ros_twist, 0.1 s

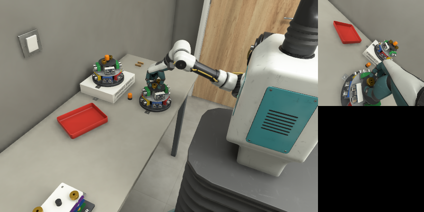R 432 -343 122, 0 -1 -100, 100 10 -1, 17, tips 15 24 124, 15 69 125, 6 43 72, -10 40 64, -21 39 57. Base. Camera 107 518 737, 25 -74 -63, -92 -38 7

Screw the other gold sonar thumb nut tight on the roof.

twist: {linear: {x: -0.011, y: -0.004, z: -0.001}, angular: {x: -0.01, y: -0.03, z: 1.74}}
gripper: {position: 0.017}
thumb: {thumb_x: 0.000, thumb_y: 0.000, thumb_z: 0.000}
index: {index_x: 0.000, index_y: 0.000, index_z: 0.000}
middle: {middle_x: 0.000, middle_y: -0.002, middle_z: 0.014}
ring: {ring_x: 0.000, ring_y: 0.000, ring_z: 0.000}
little: {little_x: 0.000, little_y: 0.000, little_z: 0.000}
cmd_vel: {linear: {x: 0.000, y: 0.000}, angular: {z: 0.00}}
